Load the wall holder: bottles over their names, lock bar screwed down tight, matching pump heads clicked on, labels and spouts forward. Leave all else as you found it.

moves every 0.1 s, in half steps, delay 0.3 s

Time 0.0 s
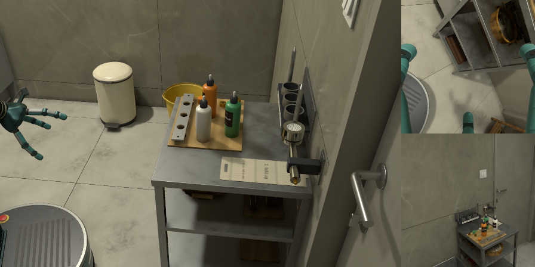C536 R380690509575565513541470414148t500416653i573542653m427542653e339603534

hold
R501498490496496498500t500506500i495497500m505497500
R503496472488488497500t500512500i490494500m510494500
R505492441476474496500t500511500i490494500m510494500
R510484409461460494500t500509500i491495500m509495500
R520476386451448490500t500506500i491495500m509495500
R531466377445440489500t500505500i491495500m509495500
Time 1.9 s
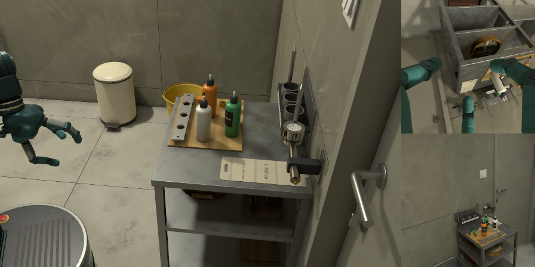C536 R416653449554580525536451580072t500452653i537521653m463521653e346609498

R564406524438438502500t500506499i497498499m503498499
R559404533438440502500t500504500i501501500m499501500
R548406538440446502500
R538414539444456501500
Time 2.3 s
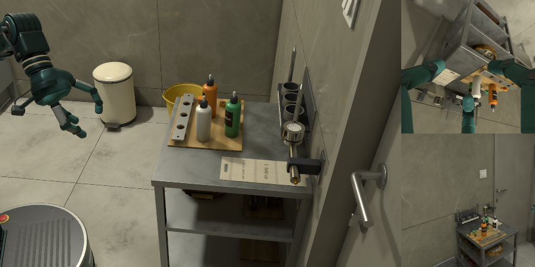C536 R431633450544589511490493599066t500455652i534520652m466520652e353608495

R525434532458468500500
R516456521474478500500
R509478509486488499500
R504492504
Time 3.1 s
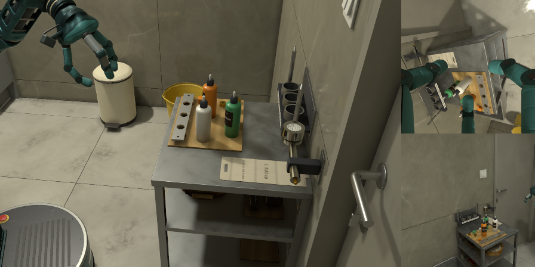C536 R443609459543588481449541576065t500459653i535520652m465520652e359607497

B511500513
B522500526
R506502503 B533501539
B542502551
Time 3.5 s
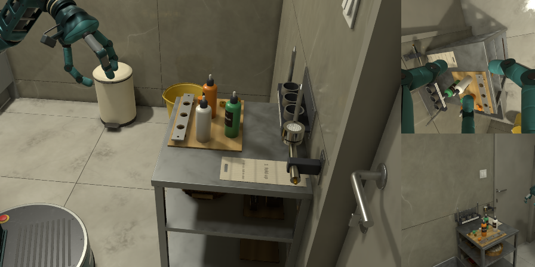C536 R443609460544588482449541576065t500459653i535520652m465520652e359607498

R511504507 B550503560
B556503566
B561504571
B564504575
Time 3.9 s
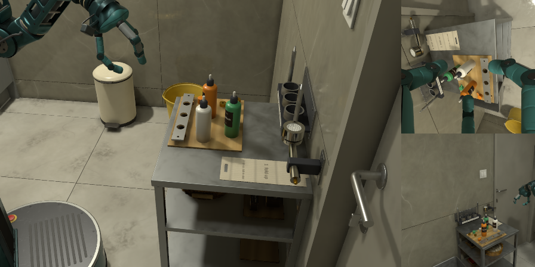C536 R462609480545588488440541569065t500459653i535520652m465520652e372607505

R498500504 B565505576
B563505575
B560504570
B555504563
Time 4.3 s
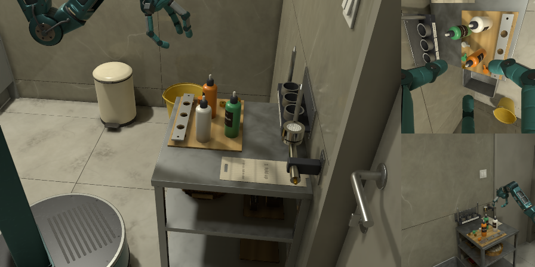C536 R487609520547588498426541554065t500459653i535520652m465520652e393607525

B548503556
R496496496 B540502546
R495496494 B531502534
B520501523
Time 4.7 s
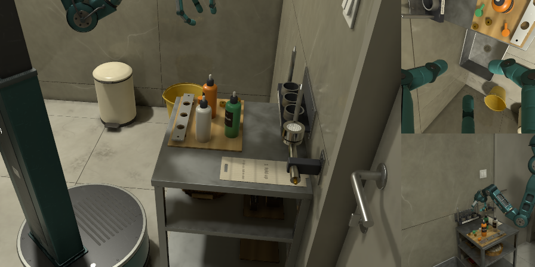C536 R503610564546588507416540537065t500459653i535520652m465520652e410607548

R497498494 B509501509
R497498492 B503501497
B502501486
R497498494 B506501472
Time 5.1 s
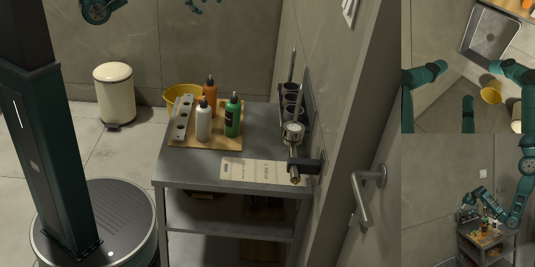C536 R507610585545588511413541529065t500459653i535520652m465520652e417607562

R502500500 B509501459
R506502503 B512500447
B514500437
B516500430
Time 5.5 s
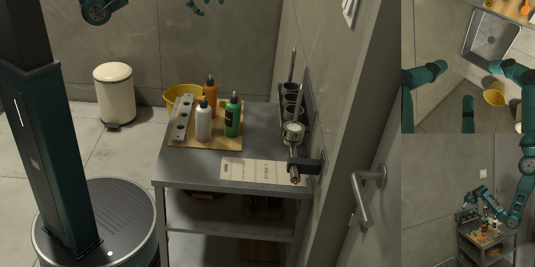C536 R509609578546588510415541534065t500459653i535520652m465520652e419607562

R500500496 B517500424
B518499419
R500500498 B518499418
B517499420
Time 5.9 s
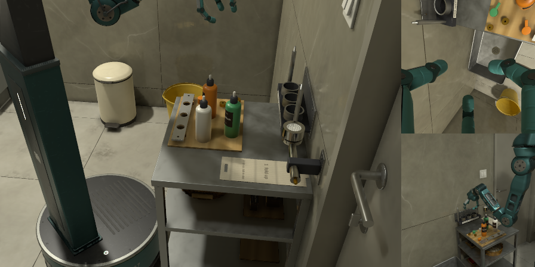C536 R520609560547588501423541549065t500459653i535520652m465520652e427607561

B516499425
B515499431
B514500441
B511500452
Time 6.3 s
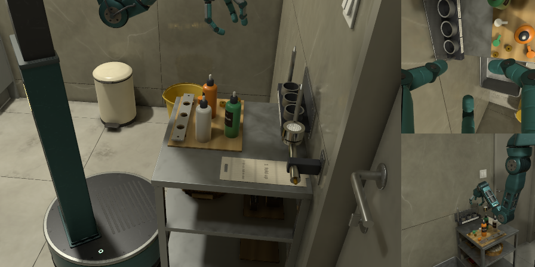C536 R525609538546588491434541563065t500459653i535520652m465520652e436607557

R498500502 B508500463
B505500476
R498498502
R500498502
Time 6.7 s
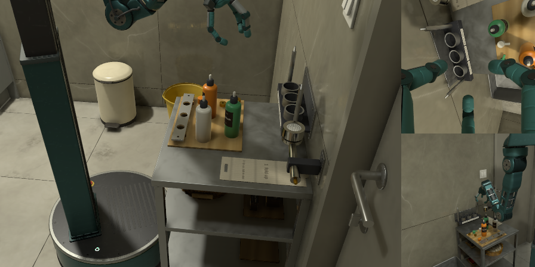C536 R527610516544588483447541575065t500459653i535520652m465520652e442607553

hold
hold
hold
hold
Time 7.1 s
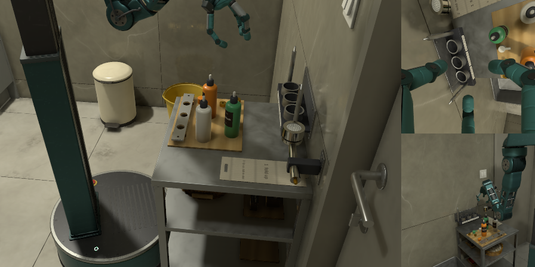C536 R526609513543588482449541576065t500459653i535520652m465520652e443607552

R500500500
hold
hold
R500504500
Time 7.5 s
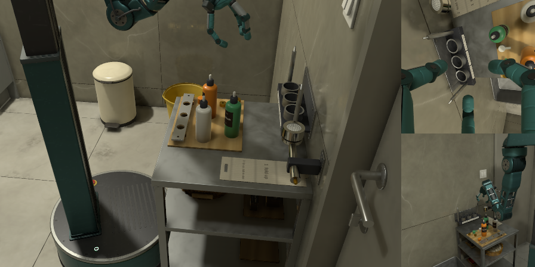C536 R527609514543588482449541576065t500459653i535520652m465520652e443607552

R500516500e500516500
R500530500e502532500
R500544500e500542500
R502552500e494544503
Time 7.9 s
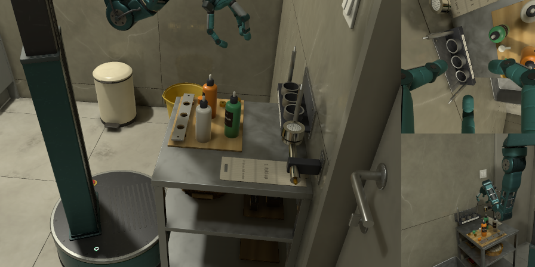C536 R526610514543588482449541576065t500459653i535520652m465520652e443607552

R500552500e494544503
R500542500e498542500
R500538500e500540500
R500540500e500540500
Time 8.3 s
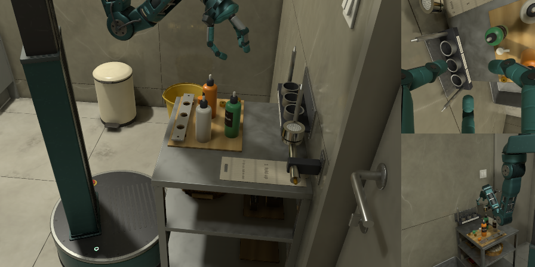C536 R527620514543588482449541576065t500459653i535520652m465520652e442615552

R500540500e500542500
R500538500e502542500
R500530500e508540497
R500516500e508528497
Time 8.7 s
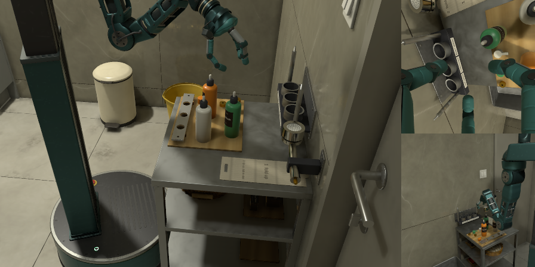C536 R526628514543588482449541576065t500459653i535520652m465520652e442624552

hold
hold
hold
hold
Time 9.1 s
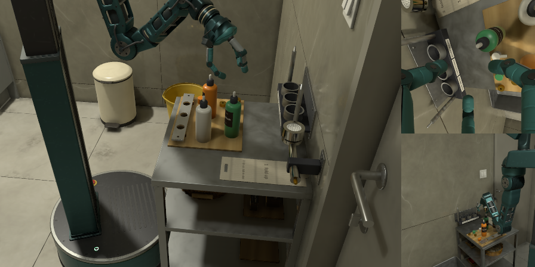C536 R526634514543588482449541576065t500459653i535520652m465520652e443632552

R500502498504506498500
R500504496507514493500
R499508494513526489500
R499512490519534484500
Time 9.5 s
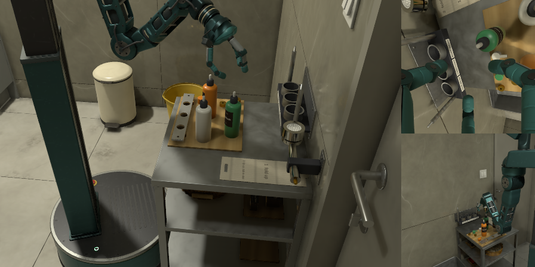C536 R526634514543588482450541576065t500459653i535520652m465520652e443632552

R499512486527540485500
R497514484533542489500
R498516480537538493500
R500518476542532496500
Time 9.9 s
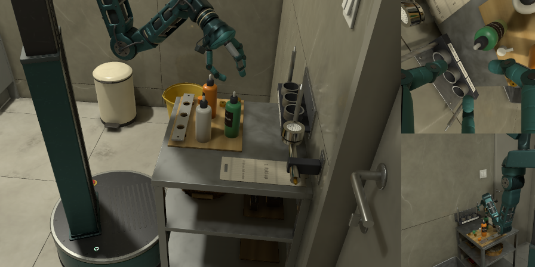C536 R526636512548586483470535589065t500459653i535520652m465520652e442632552

R500516474544526498500
R498516478540520500500
R497510484530512501500
R497506490518506500500
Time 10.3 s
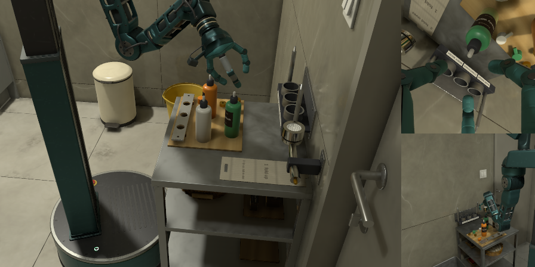C536 R526640508549587495498507600065t500459653i535520652m465520652e447631549

hold
hold
R500500502500500502500
hold
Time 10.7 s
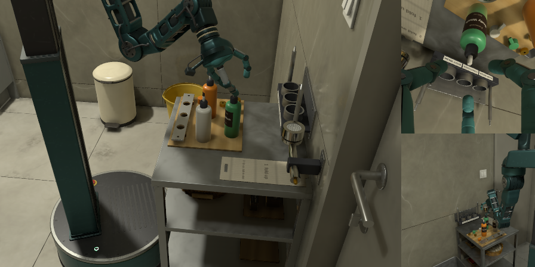C536 R526642505550586508506487599065t500459653i535520652m465520652e451629543

R500500500500500500500
R500502498
R500516498
R500536500
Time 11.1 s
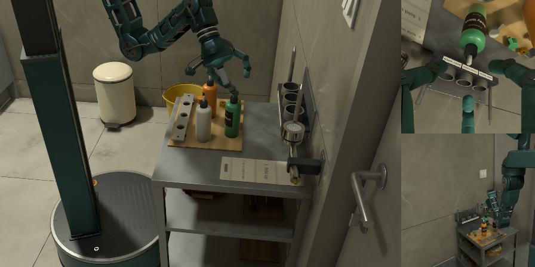C536 R526642505549587508506487599065t500459653i535520652m465520652e452629543

R502558500
R502572500
R500568500
R498556500
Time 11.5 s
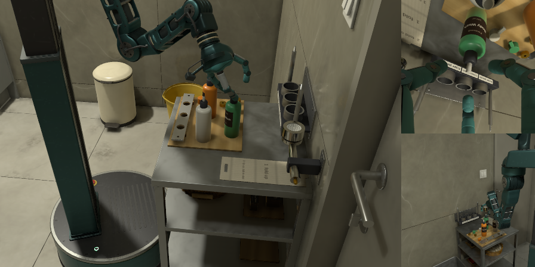C536 R526647505549587508506487599065t500459653i535520652m465520652e450629544

R500538500
R500526500
R500512500
hold
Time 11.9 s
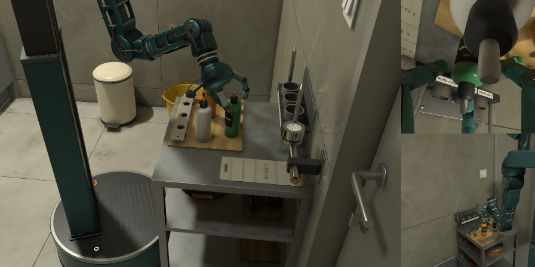C536 R526661505549587509506487599065t500459653i535520652m465520652e444631547

hold
Rt500503500i498499500m502499500
Rt500505500i496497500m504497500
Rt500505500
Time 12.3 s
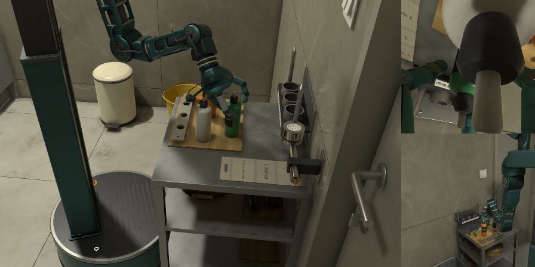C536 R526663505549587508506487599065t500459653i535520652m465520652e443632547

Rt500505500i496497500m504497500
Rt500505500i496498500m504498500
Rt500505500i496498500m504498500
Rt500505500i496498500m504498500
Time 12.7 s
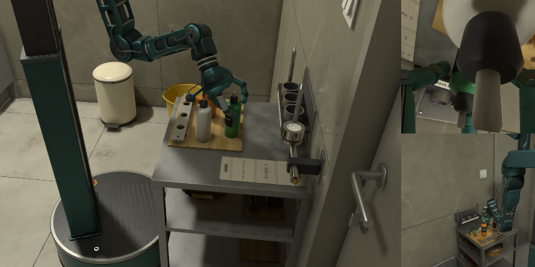C536 R526663505549587508506487599056t500464653i532518652m468518652e443632547

Rt500501500i499500500m504498500
Rt500504499i496498499m504498499
Rt500512496i486492495m513492495
Rt500519493i477487490m522488490
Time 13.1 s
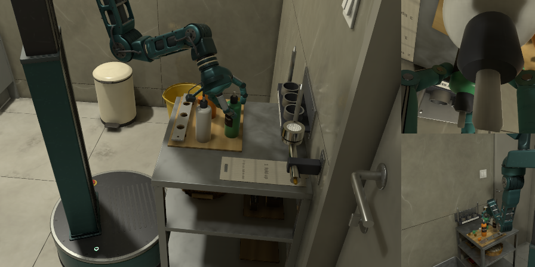C536 R526663505549587508506487599049t500468653i529517653m472516653e443632547

Rt500521492i475485488m524486488
R500498500t500520492
R500484500m522487489
R504464500500502500500m521488490
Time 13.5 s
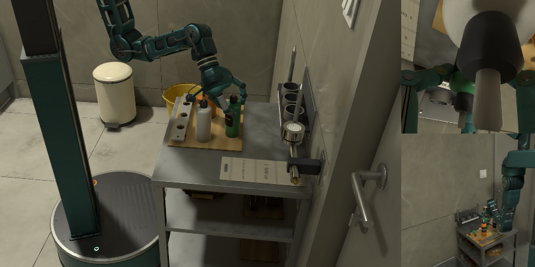C536 R526663505549587508506487599045t500469652i527516652m474515652e443632547

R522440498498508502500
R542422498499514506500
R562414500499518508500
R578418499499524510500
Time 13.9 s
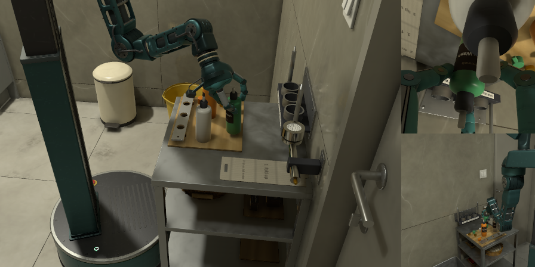C536 R527658505549587507507487599044t500470652i527516652m475514651e445631547

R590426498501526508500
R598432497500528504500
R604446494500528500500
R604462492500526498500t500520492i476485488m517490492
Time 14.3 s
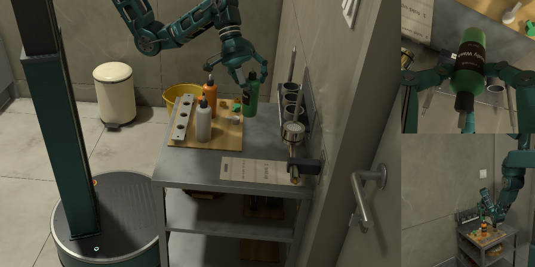C536 R538643504545589500521489597044t500470652i527516652m475514651e464624542

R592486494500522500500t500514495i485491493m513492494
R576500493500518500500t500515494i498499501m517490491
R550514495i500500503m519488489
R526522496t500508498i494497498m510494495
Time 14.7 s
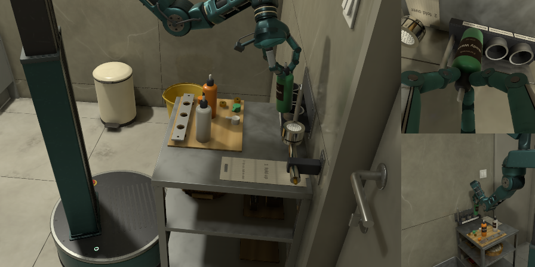C536 R560630502543590492541489591017t500479649i509505644m484509648e486606539

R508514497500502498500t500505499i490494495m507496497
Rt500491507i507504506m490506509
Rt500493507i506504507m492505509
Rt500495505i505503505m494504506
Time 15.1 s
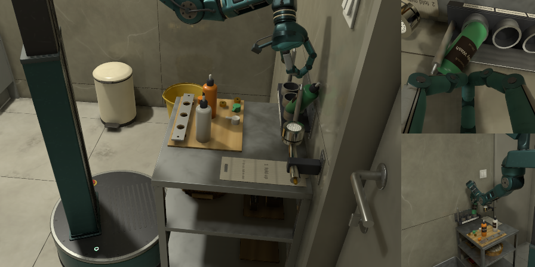C536 R572633501541590488548489587000t500491645i507504646m495503644e495596539

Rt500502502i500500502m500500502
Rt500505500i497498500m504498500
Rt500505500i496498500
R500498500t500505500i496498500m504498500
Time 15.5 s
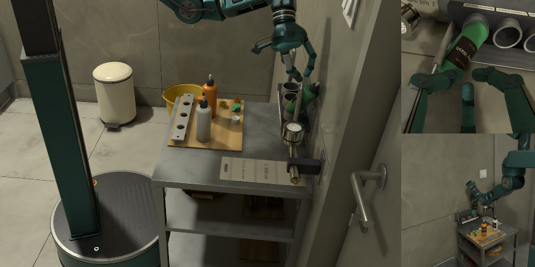C536 R572633501542590488549489587013t500485652i513507652m487507652e495596539

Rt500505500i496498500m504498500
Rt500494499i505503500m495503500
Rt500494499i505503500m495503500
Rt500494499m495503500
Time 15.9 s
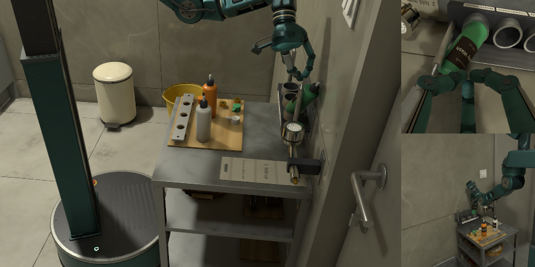C536 R572632501542590488549489587003t500491652i509505652m491505652e495596539

Rt500491500i505503500m495503500
Rt500490500i505503499m495503499
Rt500489501i505503499m495503499
Ri506504500m494504500
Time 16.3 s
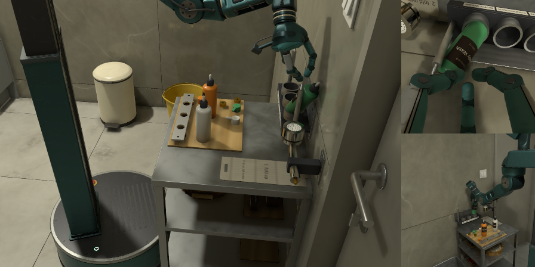C536 R572633501542590488549489587013t500485652i513508652m487507652e495596539

Ri508504501m493504501
Ri508505501
Ri508505501
Ri508505501
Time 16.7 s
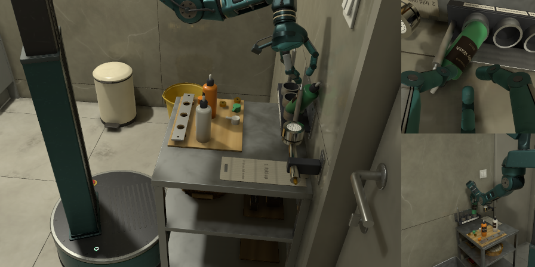C536 R572633501542590488549489587031t500474652i519511652m481511652e495596539

Ri509505501
Ri508505500
R500498498500498500500i508505500
R499492494500492498500i508505500
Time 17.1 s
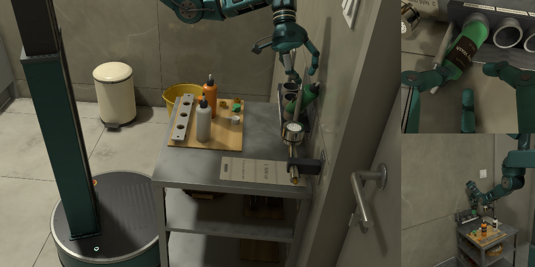C536 R572633501542590488549489587042t500473653i529517653m477513652e495596539

R501486486502482496500i508505499
R502480478503472494500
R503476472503466492500
R503478470503464492500
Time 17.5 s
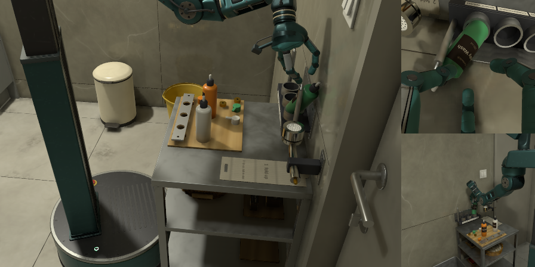C536 R572631500543590490545489589049t500473653i539522653m477513652e494597539

R503486470503464492500
R503492470503462492500
R505496469501462492500
R505496469501464492500
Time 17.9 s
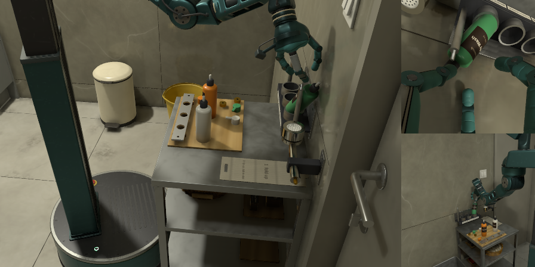C536 R573627494549587504520485597053t500473653i543525652m477513652e491598533

R503498472503464492500
R503498472503464492500
R503498472503466492500
R504498478503474494500
